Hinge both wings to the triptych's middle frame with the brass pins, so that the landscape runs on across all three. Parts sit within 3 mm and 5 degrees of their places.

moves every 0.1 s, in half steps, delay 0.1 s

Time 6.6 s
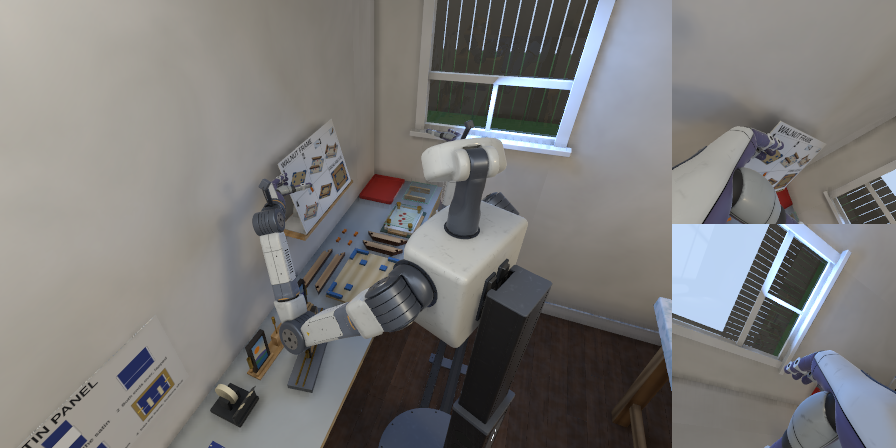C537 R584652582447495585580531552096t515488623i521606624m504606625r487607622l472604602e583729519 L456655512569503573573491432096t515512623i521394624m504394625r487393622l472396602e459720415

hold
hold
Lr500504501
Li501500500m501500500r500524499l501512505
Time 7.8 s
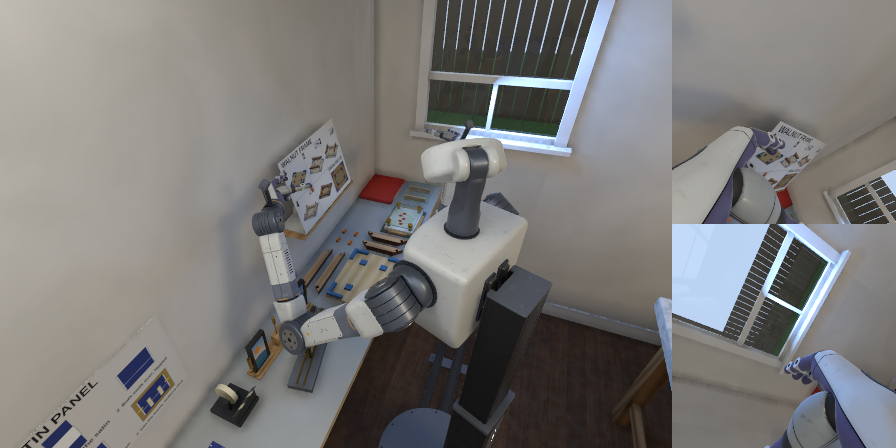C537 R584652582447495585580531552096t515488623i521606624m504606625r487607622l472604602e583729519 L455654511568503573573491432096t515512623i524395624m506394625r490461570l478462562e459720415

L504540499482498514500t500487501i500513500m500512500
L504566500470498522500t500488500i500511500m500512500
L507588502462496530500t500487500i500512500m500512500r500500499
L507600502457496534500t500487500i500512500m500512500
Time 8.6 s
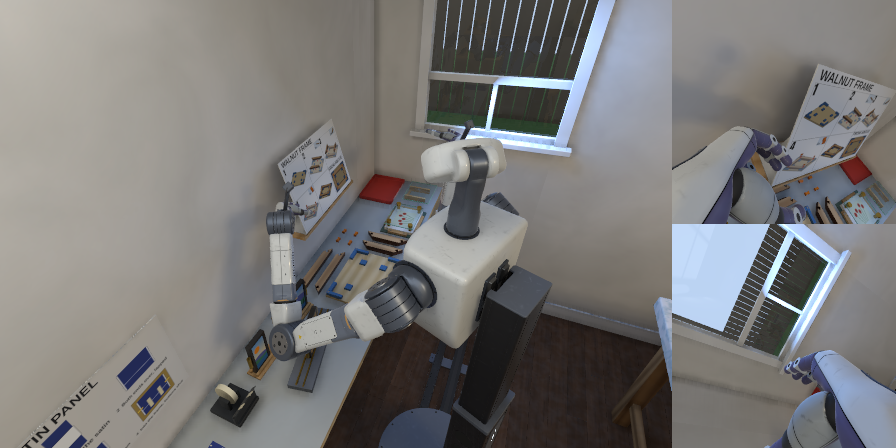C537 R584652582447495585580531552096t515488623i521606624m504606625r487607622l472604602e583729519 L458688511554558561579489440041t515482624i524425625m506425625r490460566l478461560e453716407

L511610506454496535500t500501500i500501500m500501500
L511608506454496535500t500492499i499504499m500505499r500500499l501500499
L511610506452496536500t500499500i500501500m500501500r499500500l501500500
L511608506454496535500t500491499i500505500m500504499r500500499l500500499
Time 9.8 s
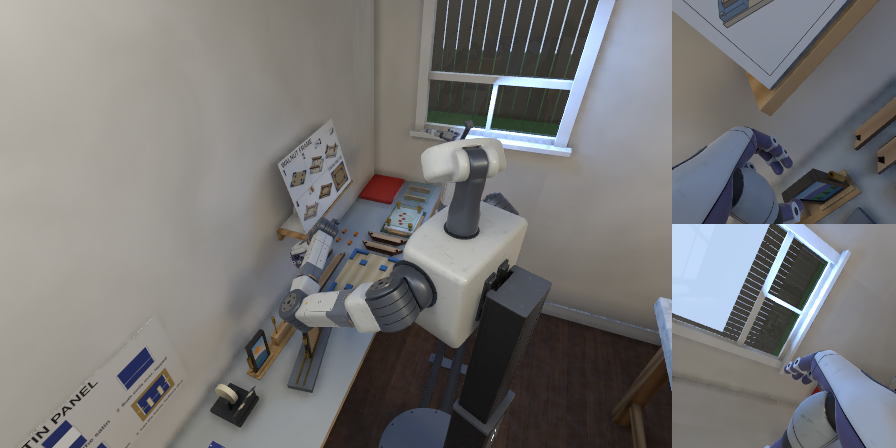C537 R584652582447495585580531552096t515488623i521606624m504606625r487607622l472604602e583729519 L451751514492598483588499453036t515478624i524428625m507428625r490460566l479461559e460711429

hold
hold
hold
L492512497
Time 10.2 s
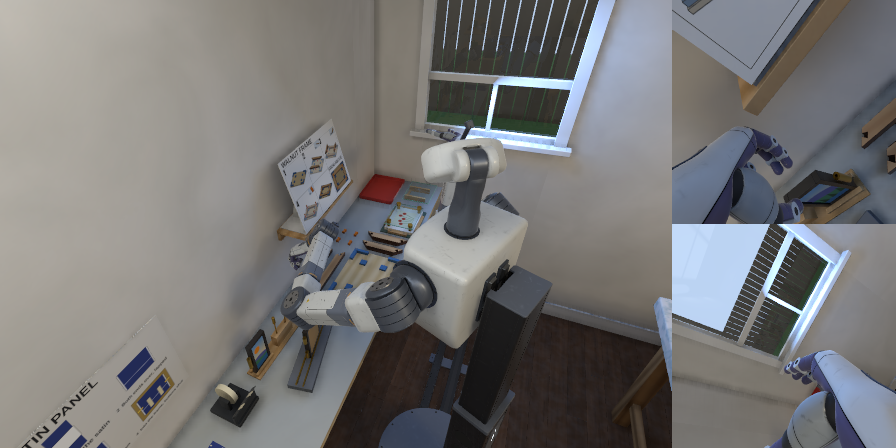C537 R584652582447495585580531552096t515488623i521606624m504606625r487607622l472604602e583729519 L450753514490598482588500453036t515478624i524428625m507428625r490460566l479461559e460711429

L484528491
L472548483
L467562481
L471566481
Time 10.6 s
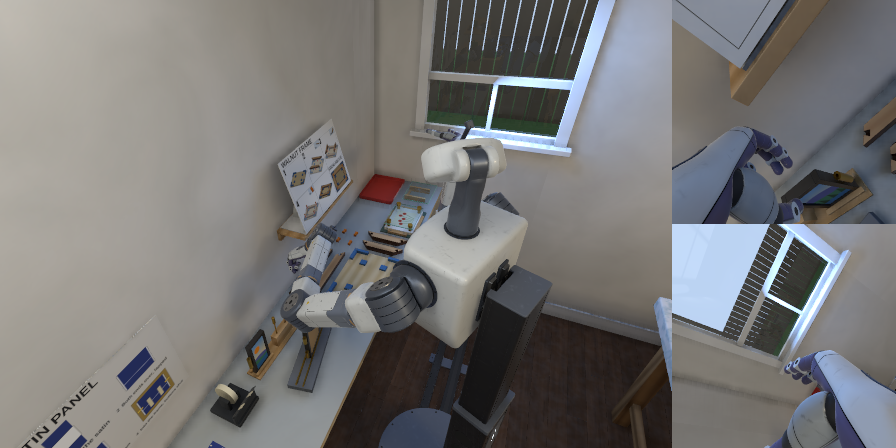C537 R585652582447495585580531552096t515488623i521606624m504606625r487607622l472604602e583729519 L446759512490598482588500453036t515478624i524428625m507428625r490460566l479461559e460714426

L480558488t500496500i500504500m500504500
L492546495t500494500i500502500m499502500r500500499
L498534501t500497500i500503500m500503500
Lt500493499i500503499m500503499
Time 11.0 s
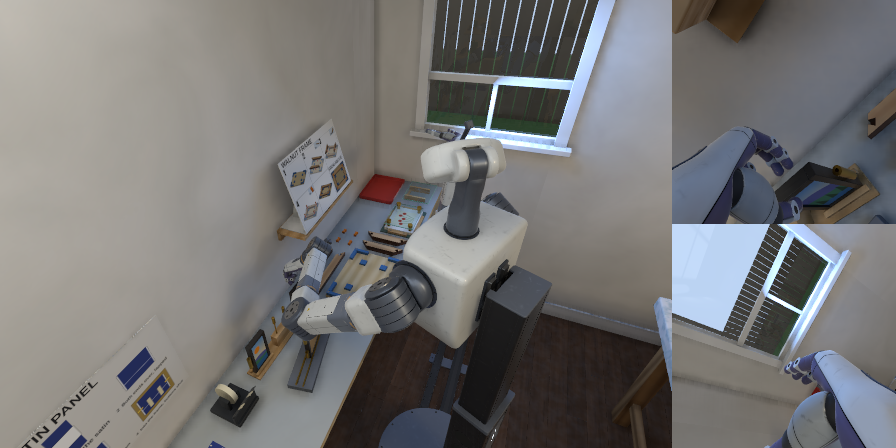C537 R584652582447495585580531552096t515488623i521606624m504606625r487607622l472604602e583729519 L442770510490598482588500453029t515474624i524430625m506430625r490460566l479461559e462717424

L500506500t500501500i500499500m500499500
Lt500494499i500503500m500502500r500500499l500500499
Lt500499501m500503501r500500501l500500501
Lt500498501l500500501
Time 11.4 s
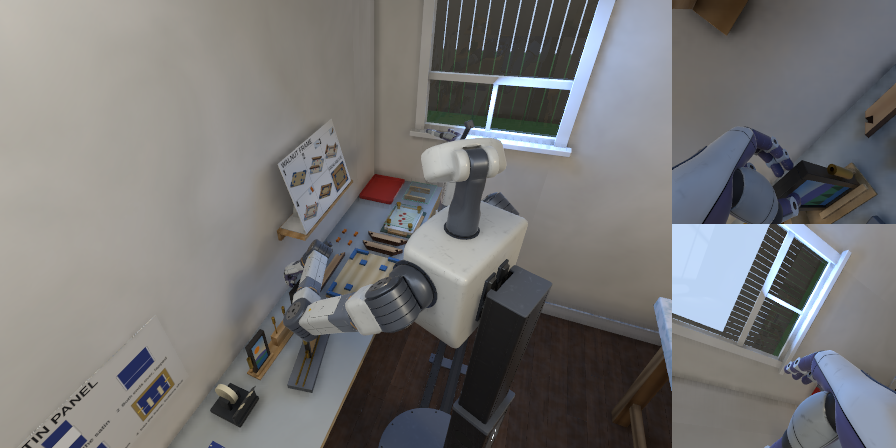C537 R584652582447495585580531552096t515488623i521606624m504606625r487607622l472604602e583729519 L442772510490598482588500453024t515471624i524432625m506432625r490460565l479461559e462717424

Lt500498501i500504500m500504500r500500501l500500501
Lt500496500i500504500m500505500
Lt500495500i500504500m500505500
Lt500495500i500504500m500505500
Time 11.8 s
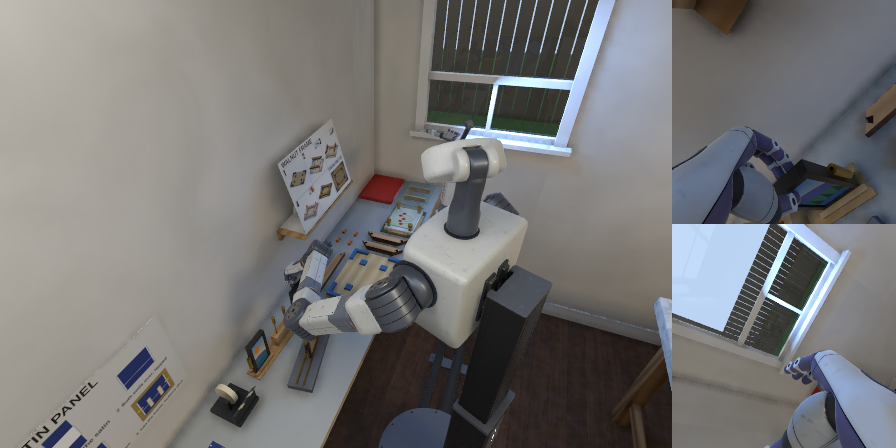C537 R585652582447495585580531552096t515488623i521606624m504606625r487607622l472604602e583729519 L442772510490598482588500453016t515468625i524437625m507437625r490460567l479461560e462717424

Lt500500499i500504500m500499500
Lt500493498i500502500m500503499r500500499
Lt501484495i499505498m499507497r500500497l500500498
Lt502475491i498509496m499512495
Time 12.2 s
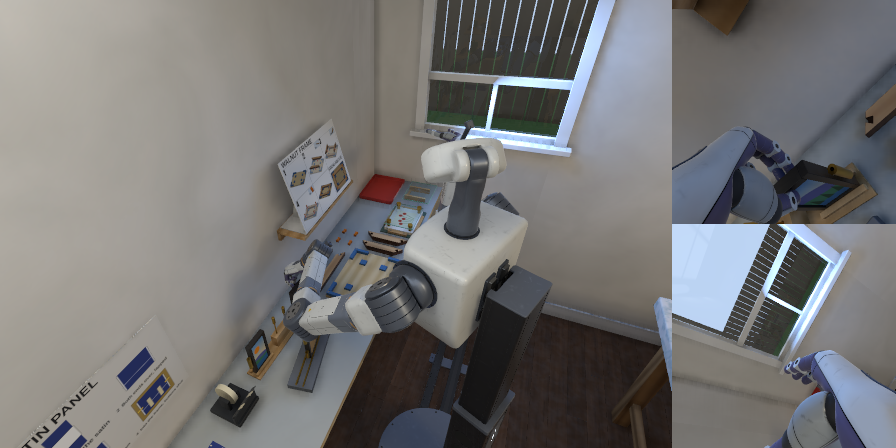C537 R585652582447495585580531552096t515488623i521606624m504606625r487607622l472604602e583729519 L442772510490598482588500453015t515468625i524438626m507438626r490460566l479461560e462717424

L500492500t503475491i498511496r500500497l501500497
L500478500m499513495r500500497
L501464502r500500497l501499497e488484502
L502462499t502477491i498512496r500500497e486484503
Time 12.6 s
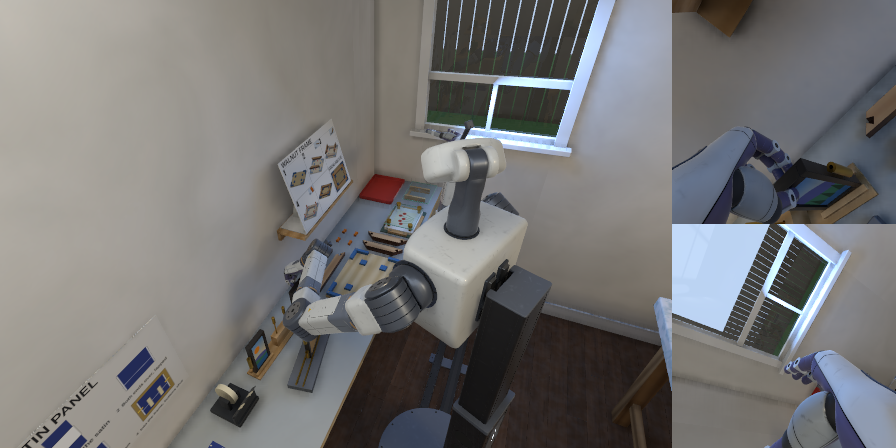C537 R584652582447495585580531552096t515488623i521606624m504606625r487607622l472604602e583729519 L442769510490598482588500453012t515466624i523438625m506439626r490460562l479461557e461716424

L500470500m500512494r500500497l500500498
L500484500r500500497l500500498
hold
Lr500499498l500499498
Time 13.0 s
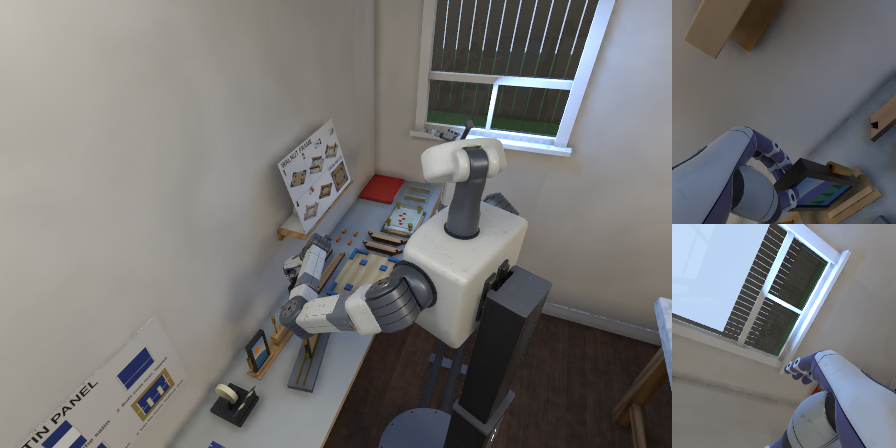C537 R584652582447495585580531552096t515488623i521606624m504606625r487607622l472604602e583729519 L442764510490598482588500453012t516466624i523438625m506439626r490460559l479460554e459714424

hold
hold
L505498496500508500500r499499499l500499499
L510498494500520500500
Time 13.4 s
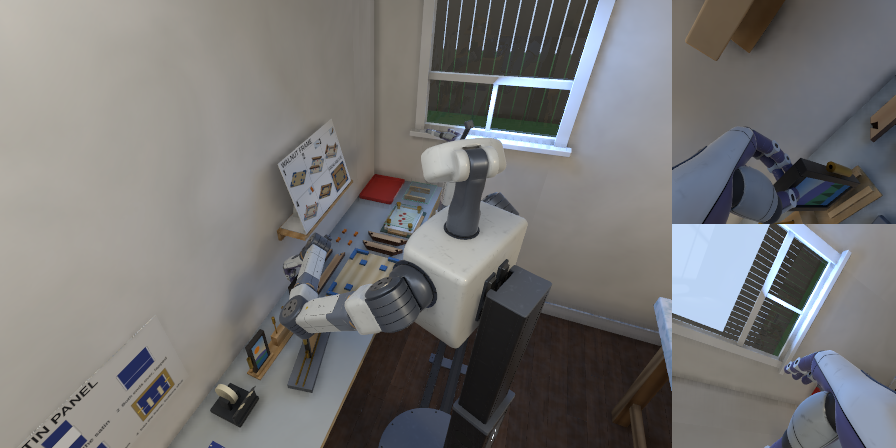C537 R584652582447495585580531552096t515488623i521606624m504606625r487607622l472604602e583729519 L442764510490598482588500453012t516466624i523438625m506439625r490459557l479459552e459714423

L517496489500536500500
L523496487500548500500t501477491r500499499
L528494483500556500500
L530494482500560500500e467486444
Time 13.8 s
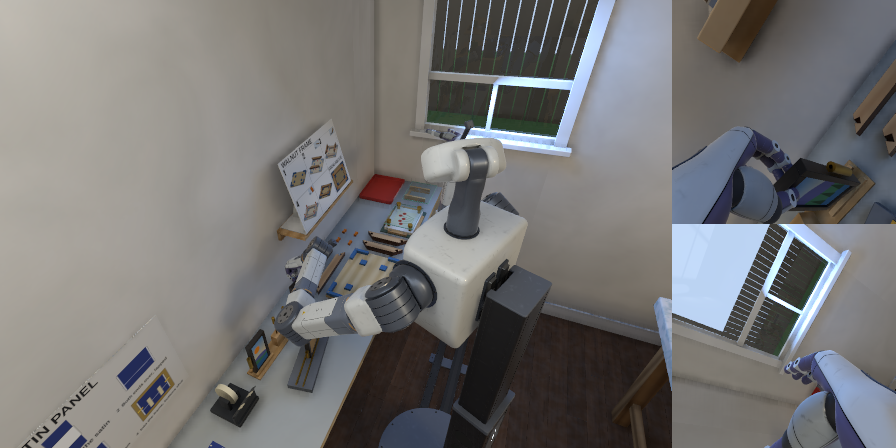C537 R584652582447495585580531552096t515488623i521606624m504606625r487607622l472604602e583729519 L447764508484598486568500427012t515466624i523438625m506439625r490458556l478458551e455714414

L526494484500562500500e468480446
L522496485500562500500e470476450
L517496489499562498500
L512496491499560498500
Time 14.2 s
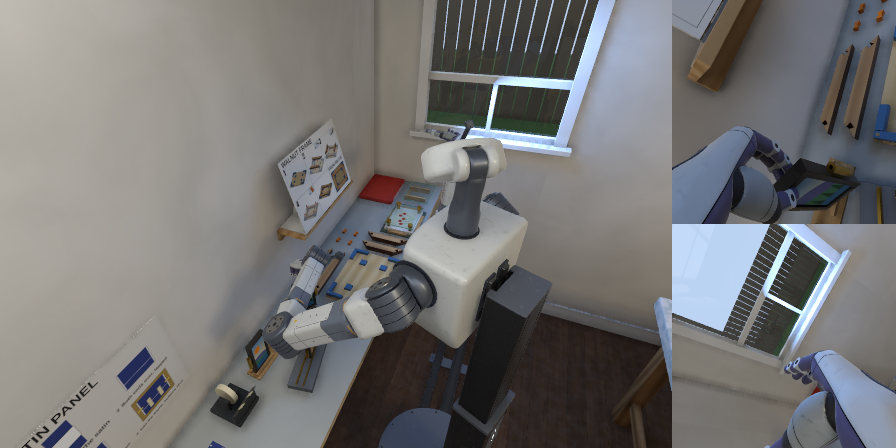C537 R584652582447495585580531552096t515488623i521606624m504606625r487607622l472604602e583729519 L451763505480598492536500407012t515466624i523438625m506439625r490458556l478458551e448710404

L508496493501562497500
L507498491502562499500
L505496492502562499500
L505498492499560498500
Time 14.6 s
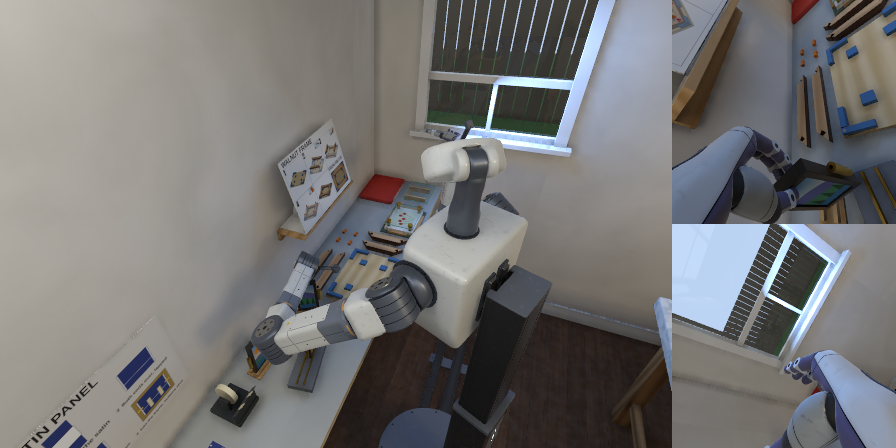C537 R584652582447495585580531552096t515488623i521606624m504606625r487607622l472604602e583729519 L453763503478598502493500400012t515466624i523438625m506439625r490458556l478458551e444704398

L503498492499560498500
L502498495500562500500
L502498495502562499500
L502498495499560498500
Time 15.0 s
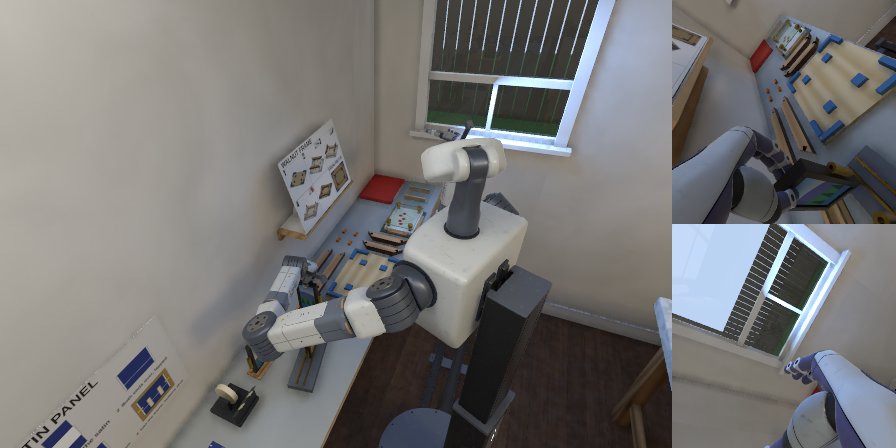C537 R584652582447495585580531552096t515488623i521606624m504606625r487607622l472604602e583729519 L454762502481598510451500413012t515466624i523438625m506439625r490458556l478458551e441698398

L503498492499562498500
L503498492500562500500
L506500493500562500500
L506500493500562500500
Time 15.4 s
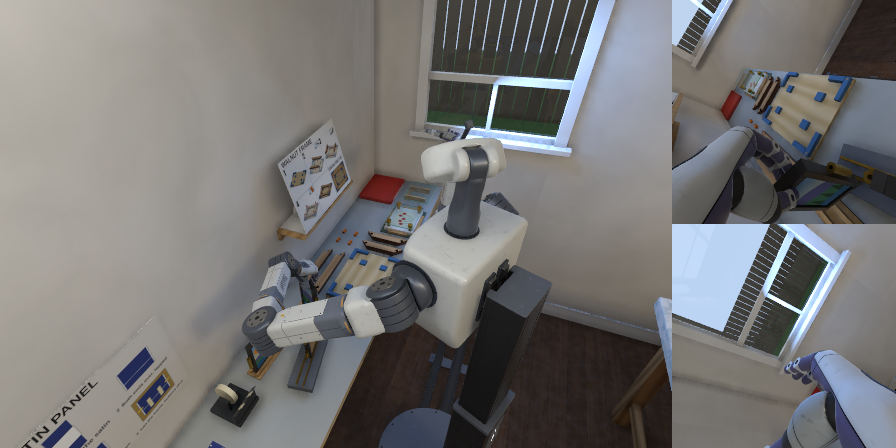C537 R584652582447495585580531552096t515488623i521606624m504606625r487607622l472604602e583729519 L455762501487598517419500441012t515466624i523438625m506439625r490458556l478458551e442698403

L508498493500562500500
L510498492500562500500e508496548
L517500493500562500500e510494552
L522502491500562500500e512494547
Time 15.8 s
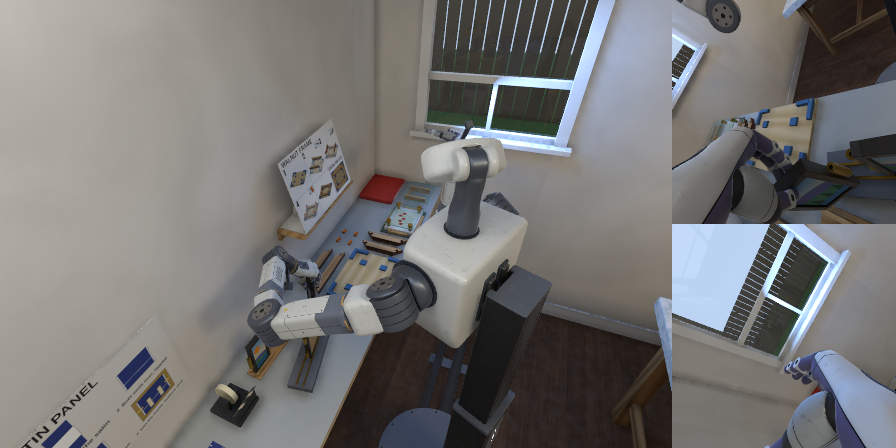C537 R584652582447495585580531552096t515488623i521606624m504606625r487607622l472604602e583729519 L457762500496598521402500481012t515466624i523438625m506439625r490458556l478458551e443698411

L532504488500560500500e513498544
L532504488500552500500
L527512492498538501500
L517518493498524501500
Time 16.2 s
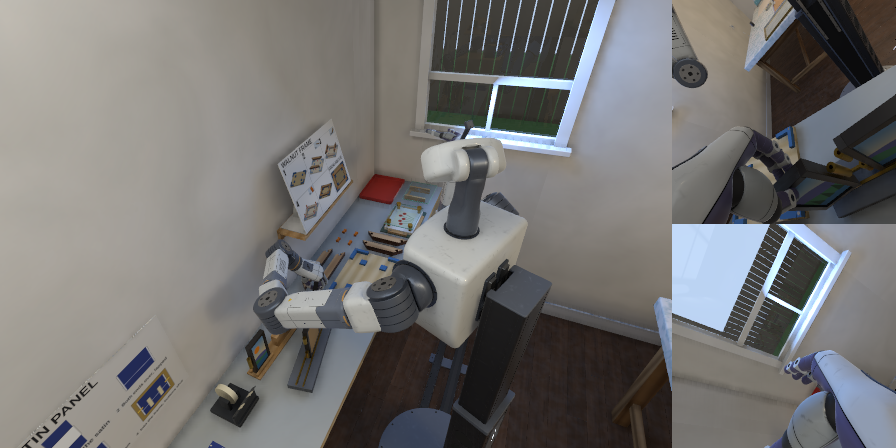C537 R585652582447495585580531552096t515488623i521606624m504606625r487607622l472604602e583729519 L464764497505598521403500523012t515466624i523438625m506439625r490458556l478458551e446698419

L507514497
hold
L500500500500500500500
L500498500
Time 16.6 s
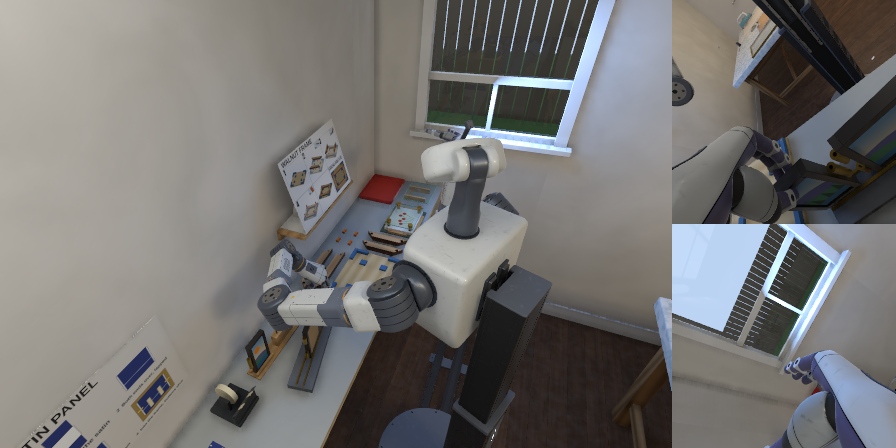C537 R584652582447495585580531552096t515488623i521606624m504606625r487607622l472604602e583729519 L465766497506598520404500528012t515466624i523438625m506439625r490458556l478458551e447699420

hold
L500500500t500477491r500499499l500500499
L497504499
L497506497499498498500
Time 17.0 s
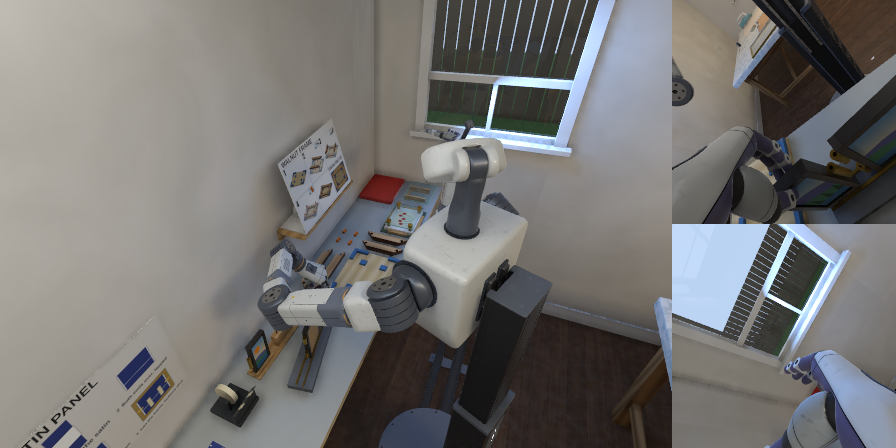C537 R584652582447495585580531552096t515488623i521606624m504606625r487607622l472604602e583729519 L465766497506598520404500528012t514466624i523439625m506439626r490457556l478458551e447699420

L499508496
L499508498
L499508498
L500500500
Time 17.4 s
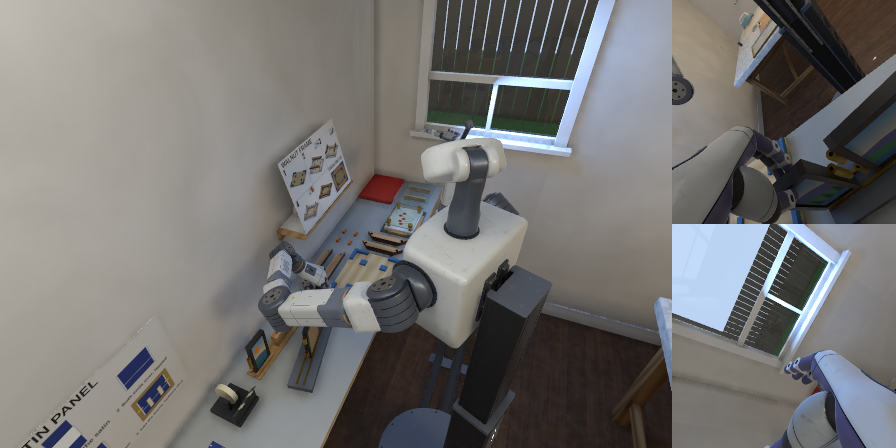C537 R585651582447495585580531552096t515488623i521606624m504606625r487607622l472604602e583729519 L464767496507598520404501527012t514466624i523439625m506439625r490457555l478458551e448700420

hold
hold
hold
hold
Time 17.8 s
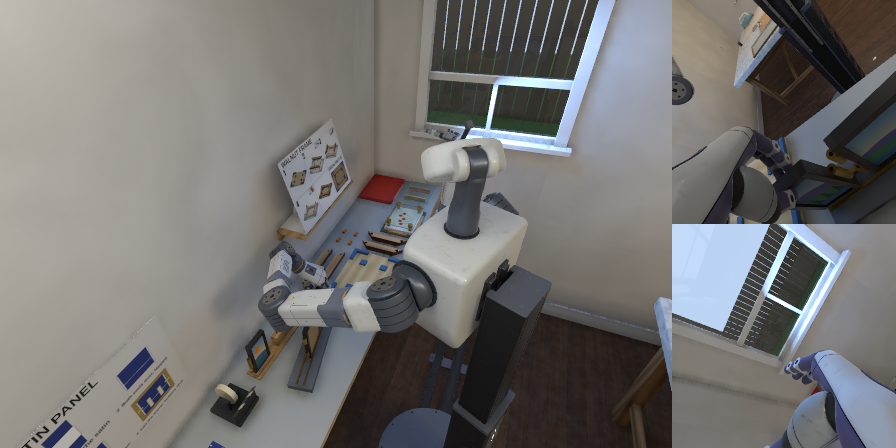C537 R584652582447495585580531552096t515488623i521606624m504606625r487607622l472604602e583729519 L464767496507598520404501527012t514466624i523439625m506439625r490457555l478458551e447700420

hold
L500494500502498499500
L500490500502496499500
hold
hold
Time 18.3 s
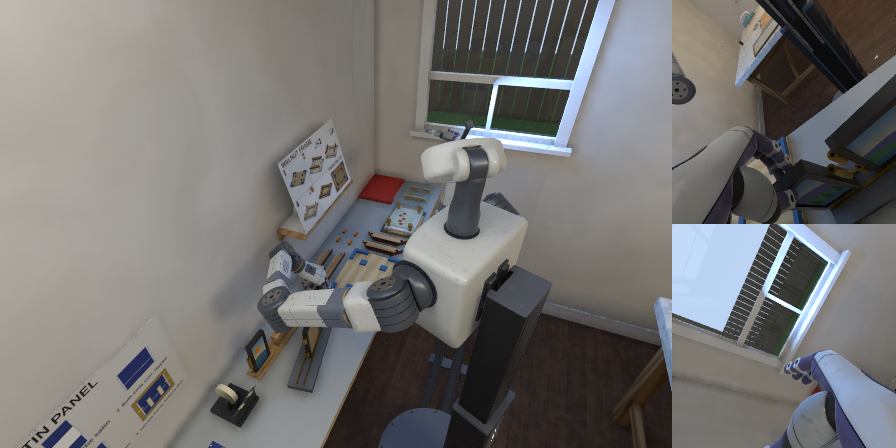C537 R584652582447495585580531552096t515488623i521606624m504606625r487607622l472604602e583729519 L464766496507598521403501525012t514466624i523439625m506439625r490457555l478458551e447699419

hold
Lt502477491i499511496m499513494
L500500500499498498500
L500502500499496498500
L501506497
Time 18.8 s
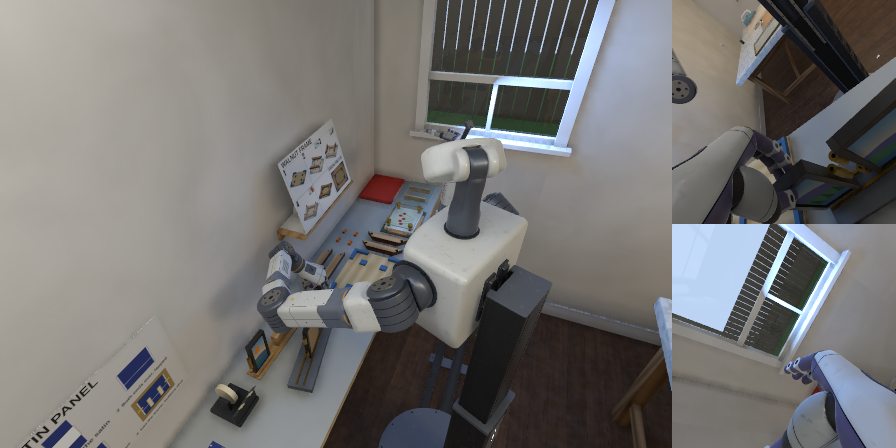C537 R584652582447495585580531552096t515488623i521606624m504606625r487607622l472604602e583729519 L464766496507598521403502524012t514466624i524439625m506439625r490457555l478458551e447700419

L501508497502498499500
L501510497
L499508498
hold
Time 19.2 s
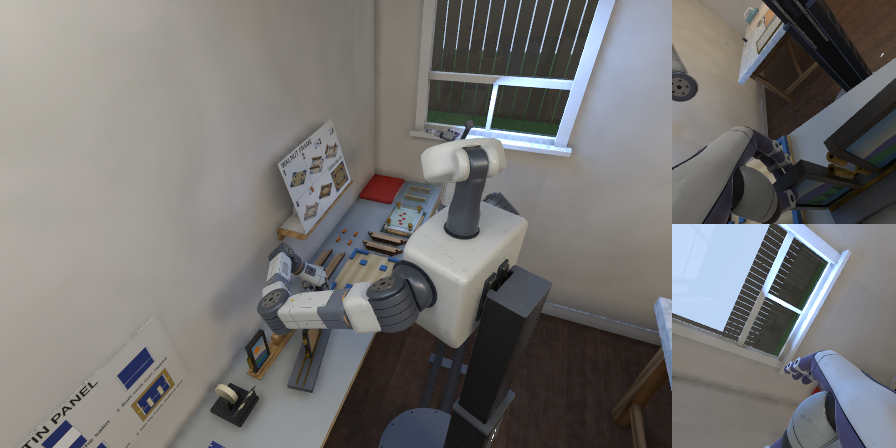C537 R584652582447495585580531552096t515488623i521606624m504606625r487607622l472604602e583729519 L465768496507597521403502523012t514466624i524439625m506439625r490457555l478458551e447701418

hold
L501500502t503477491
hold
hold
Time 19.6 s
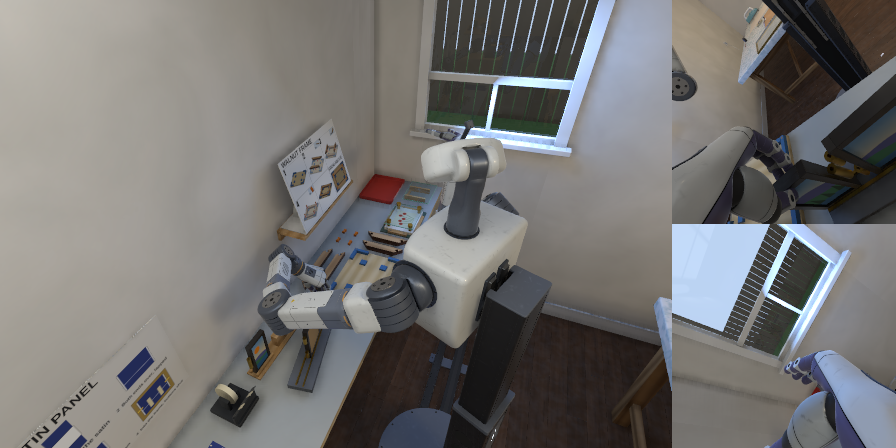C537 R584652582447495585580531552096t515488623i521606624m504606625r487607622l472604602e583729519 L464768496507597521403502523012t515466624i524439625m506439625r490457555l478458551e447701418

L499500496
L497500493498498501500
L497500493494498502500
L499498496488498502500
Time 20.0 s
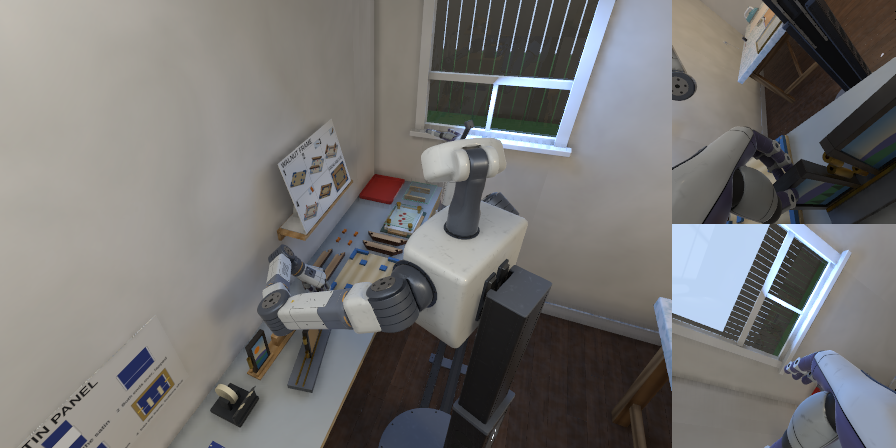C537 R584652582447495585580531552096t515488623i521606624m504606625r487607622l472604602e583729519 L464768495507598520403502522012t515466624i524439625m506439625r490457555l478458551e447701418

L499498498484500504500
L500500496483500505500
L498500490486500503500
L498500488492500501500
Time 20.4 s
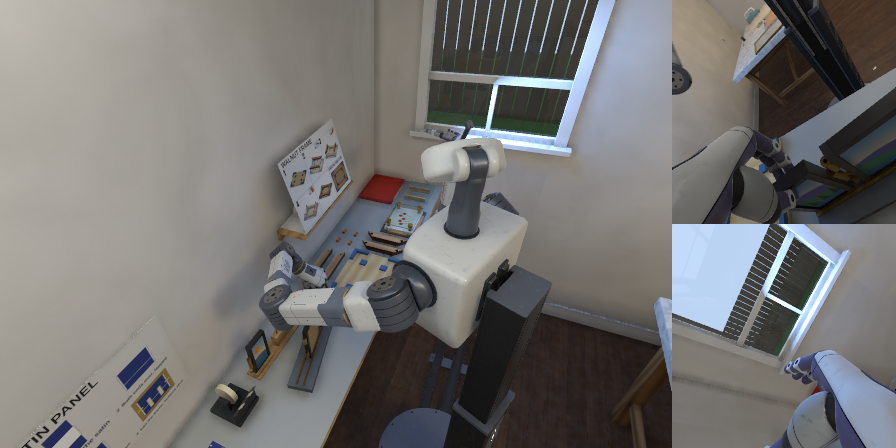C537 R585652582447495585580531552096t515488623i521606624m504606625r487607622l472604602e583729519 L464768494504599509402502522012t515466624i524439625m506439625r490457555l478458551e448700422

L496500489
L497502493
hold
L502502499t502482494i499509497m499509496
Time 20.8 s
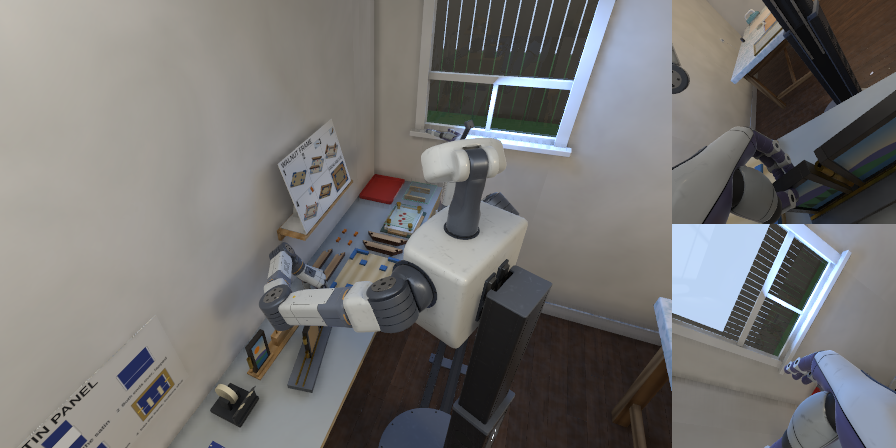C537 R584652582447495585580531552096t515488623i521606624m504606625r487607622l472604602e583729519 L463768492504600508402502522012t515466624i524439625m506439625r490457555l478458551e448700421

Lt501494498i500503499m500503499
L500502500t500501500i500499500m500499500
Lt500503500i500497500m500497500
Lt500504500i500495500m500495500
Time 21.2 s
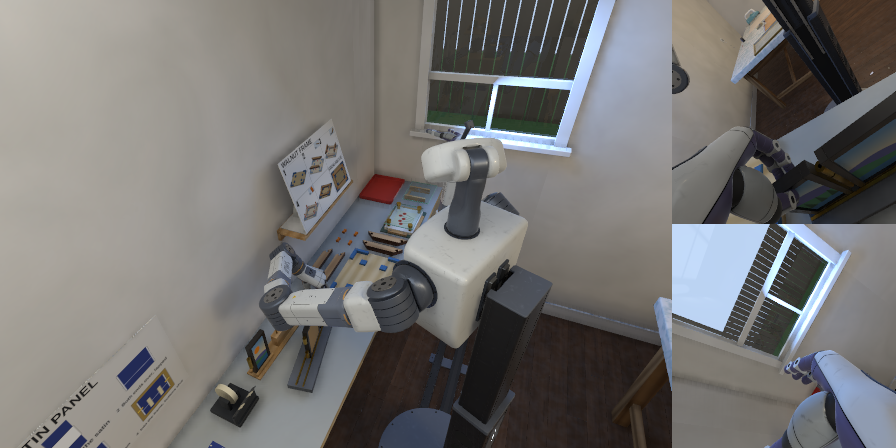C537 R585652582447495585580531552096t515488623i521606624m504606625r487607622l472604602e583729519 L463769492504600508402502522016t514469625i524437625m506437625r490457555l478458551e448700421

Lt500508500i500492500m500493500r500502504l500501504
Lt501506500i500496500m500495500r500501504l500501503
Lt501503500m500498500r500502507l501502506
Lr500501504l500500503
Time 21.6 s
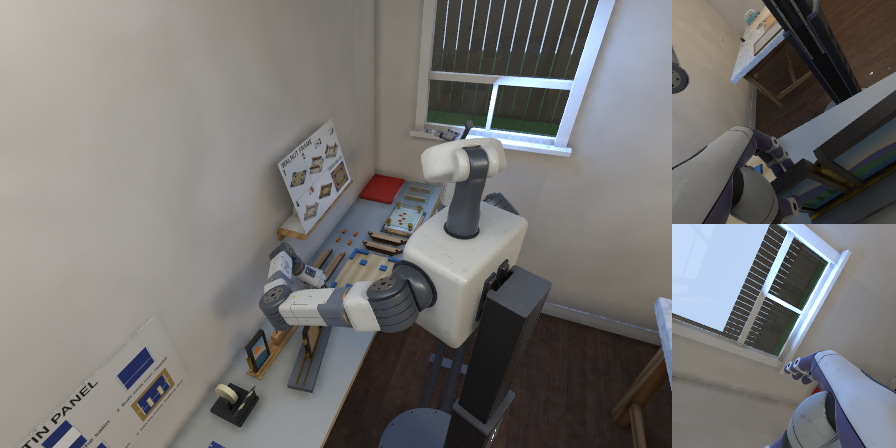C537 R584652582447495585580531552096t515488623i521606624m504606625r487607622l472604602e583729519 L463769492504600508402502522029t515475625i524431625m506431625r490459560l478460554e448700421

Ll500500503
Lr500500502l500500502
Lr500500502
Lr500500502
Lr500500502l501500501
L500490500t500504500i500496500m500496500r500500502
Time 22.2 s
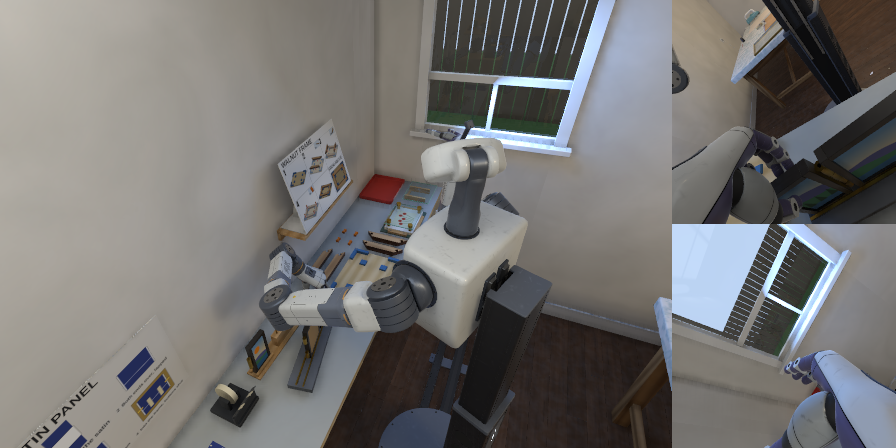C537 R584652582447495585580531552096t515488623i521606624m504606625r487607622l472604602e583729519 L463769492504600508402502522028t515475625i524432625m506431625r490460565l478460558e448700421

L500474500
L497454497501490502500l500501501
L493438492503472501500e470476451
L486444486505450502500e465476426
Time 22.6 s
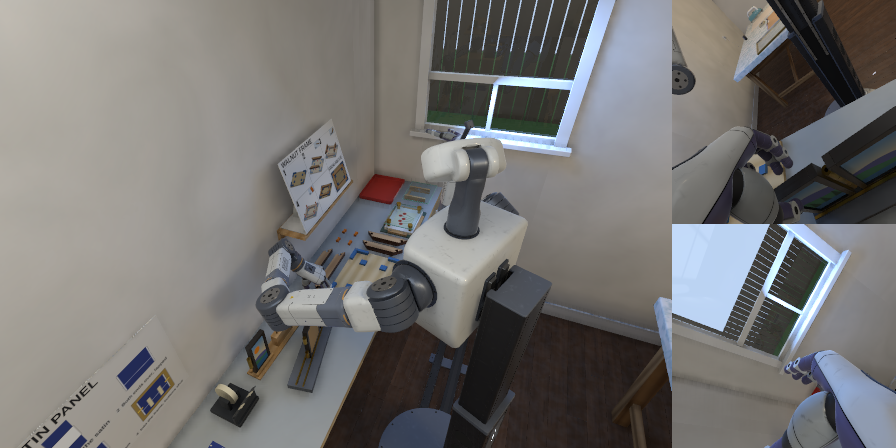C537 R585652582447495585580531552096t515488623i521606624m504606625r487607622l472604602e583729519 L463760492502600509401501514036t515479625i524428625m506428625r490460566l479461559e444697416

L482466481505432502500e469486405
L479486478508422503500e476494395
L477496479508418503500e485498394
L477498479508418503500e489490401
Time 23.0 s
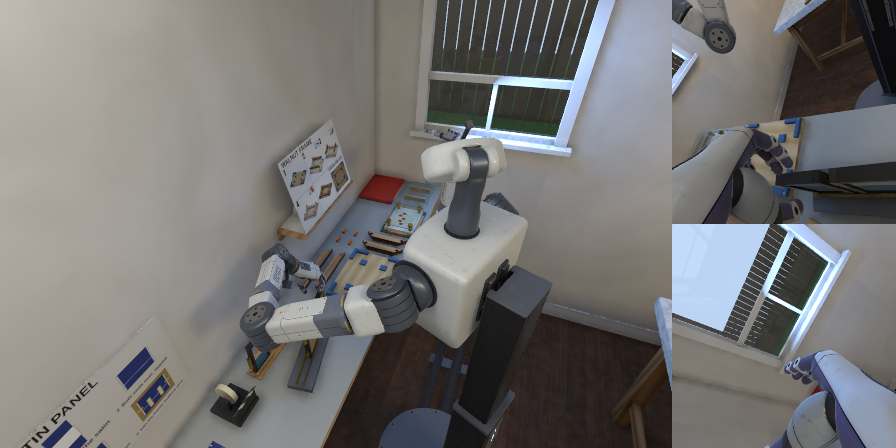C537 R584652582447495585580531552096t515488623i521606624m504606625r487607622l472604602e583729519 L458756488494599512407499462036t515479625i524428625m506427625r490460566l478461560e439694396

L479500478508418503500
L476500477508418503500
L473500476506420504500
L470498473504422505500
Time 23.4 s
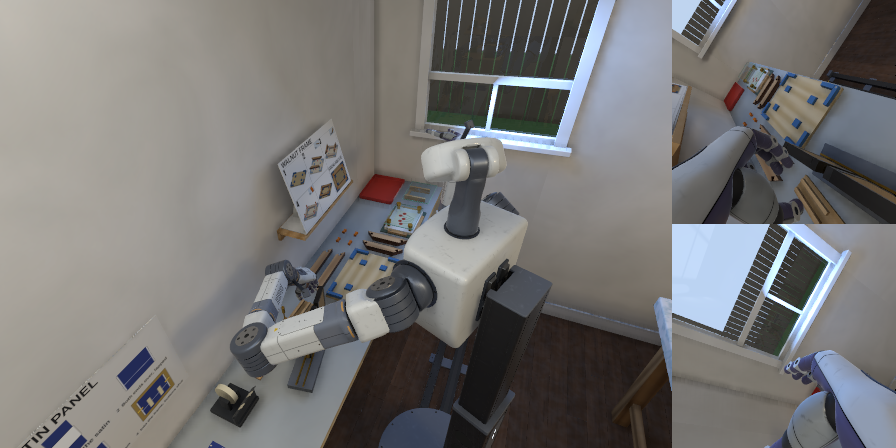C537 R585652582447495585580531552096t515488623i521606624m504606625r487607622l472604602e583729518 L453756483484598510443499418036t515479625i524428625m506427625r490460566l478461560e438692380

L465500471503420507500
L457502467501416508500
L451500463499416509500
L446500461499416509500
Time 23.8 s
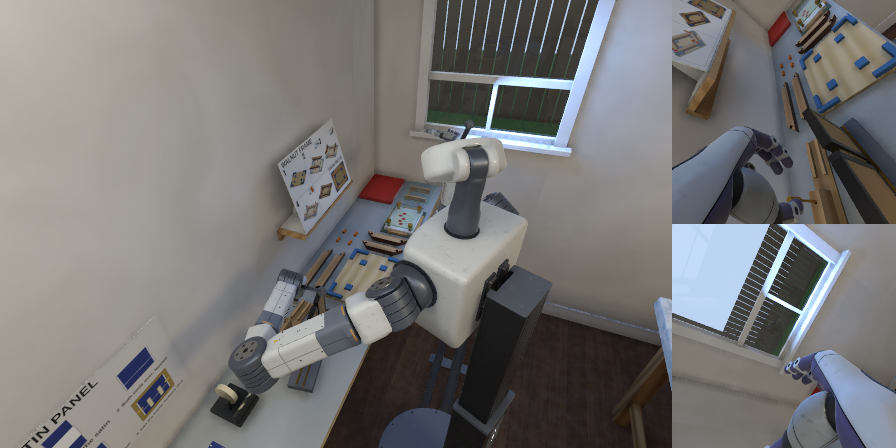C537 R585652582447495585580531552096t515488623i521606624m504606625r487607622l472604602e583729518 L444755476476597500496499400036t515479625i524428625m506427625r490460566l478461560e440694372

L445500459499416509500
L443502458497416508500
L440504455497414508500
L433512449495420508500
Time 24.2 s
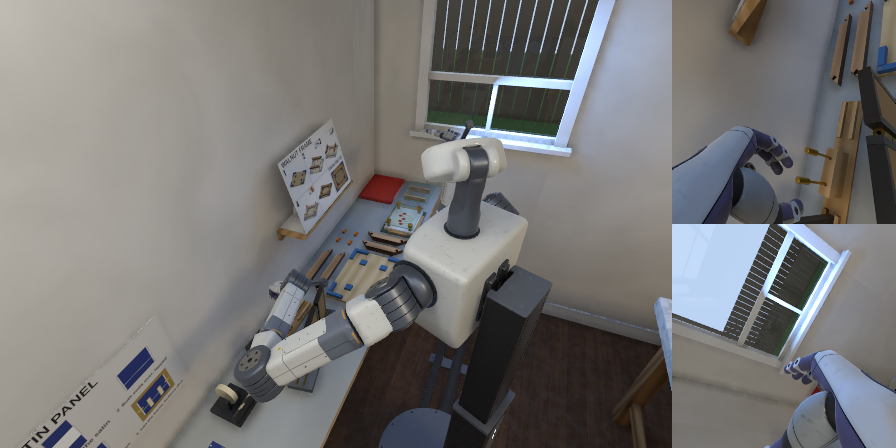C537 R585652582447495585580531552096t515488623i521606624m504606625r487607622l472604602e583729519 L433755467476596485552500415036t515479625i524428625m506427625r490460566l478461560e443699372

L423522440494430507500e502510506
L419530435495442504500e500500496
L419534435495454504500
L431532443497468503500
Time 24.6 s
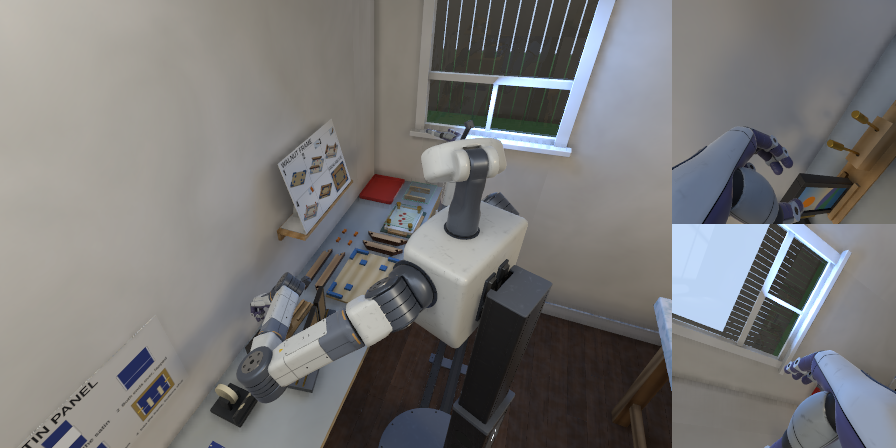C537 R584652582447495585580531552096t515488623i521606624m504606625r487607622l472604602e583729519 L417761454482595473583500444036t515479625i524428625m506427625r490460566l478461560e443700371

L450524459496478501500
L469514476498486501500
hold
hold
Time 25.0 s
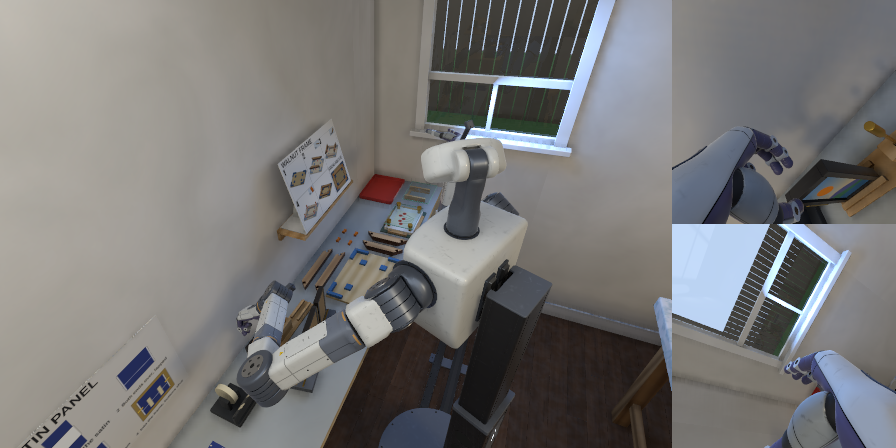C537 R584652582447495585580531552096t515488623i521606624m504606625r487607622l472604602e583729519 L410764448484594470589500454036t515479625i524428625m506427625r490460566l478461560e444700369

L500500500
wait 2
L500508500
L502518499
L502528499
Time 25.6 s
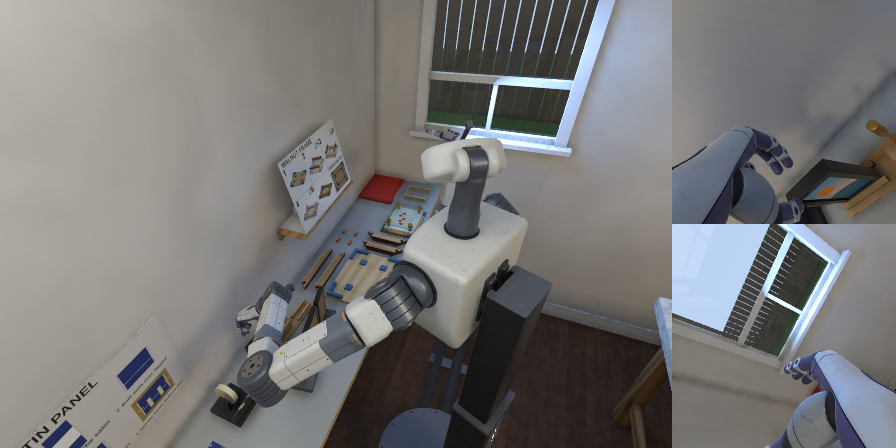C537 R584652582447495585580531552096t515488623i521606624m504606625r487607622l472604602e583729519 L410765448484594470589500453036t515479625i524428625m506427625r490460566l478461560e444701370

L502530499t500496500i500504500m500504500
L502528499t500493499i499502500m500502500
L502524499t500497500i500503500m500503500
L500514500t500493499i499502500m500503499r500500499
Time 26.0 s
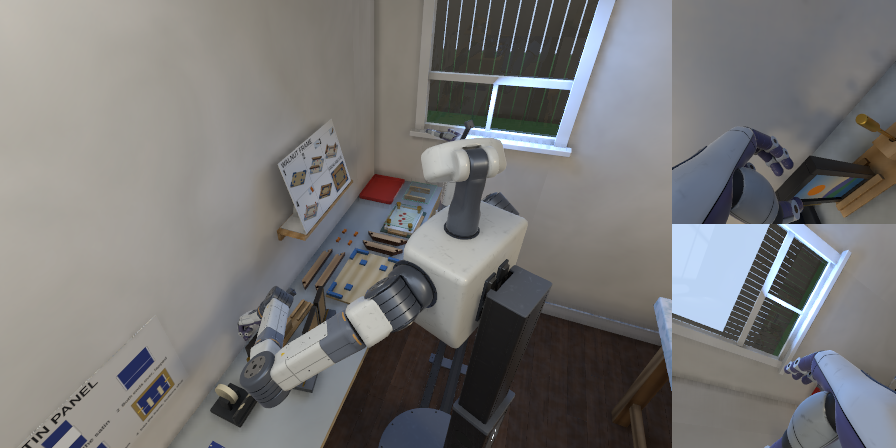C537 R584652582447495585580531552096t515488623i521606624m504606625r487607622l472604602e583729519 L410771448484594470588500453029t515474624i524430625m506430625r490460566l478461560e445703370

L500506500t500501500i500501500m500502500r499500500
Lt500494499i500502500m500503500r500500499l500500499
Lt500498500i500504500m500503500r500500501l501500500
Li500504500m500504500
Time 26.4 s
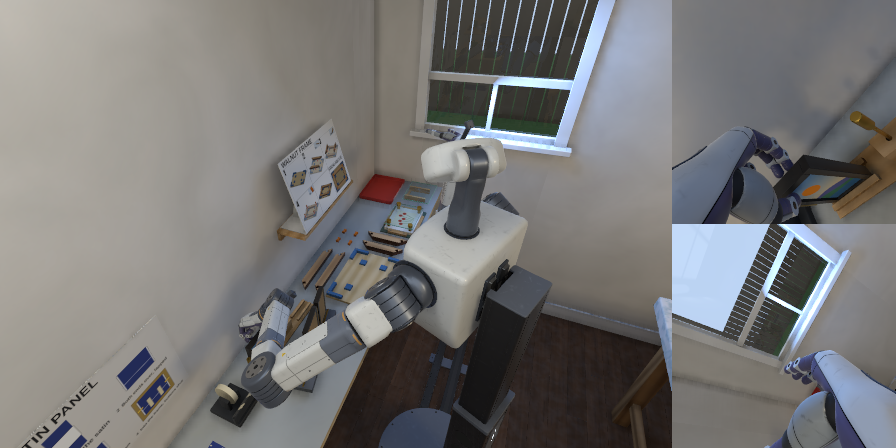C537 R584652582447495585580531552096t515488623i521606624m504606625r487607622l472604602e583729519 L410772448484594470588500453023t515471624i523432625m506433625r490460565l478461559e445703371

Lt500498501i500504500m500504500
Li500504500m500504500
Lt500497500i500504500m500504500
Li500504500m500504500
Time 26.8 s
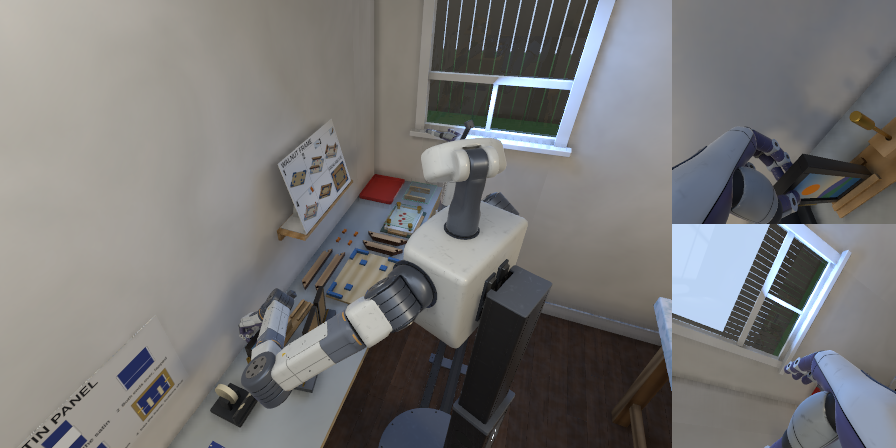C537 R584652582447495585580531552096t515488623i521606624m504606625r487607622l472604602e583729519 L410772448484594470588500453017t515469625i523437625m506437625r490460566l479461560e445703371

Lt500500499m500499500
Lt500491498i500503499m500503499r500500499l500500499
Lt501481494i499506497m500507496r500500497l500500498
Lt502474491i498510496m500511495l500500497
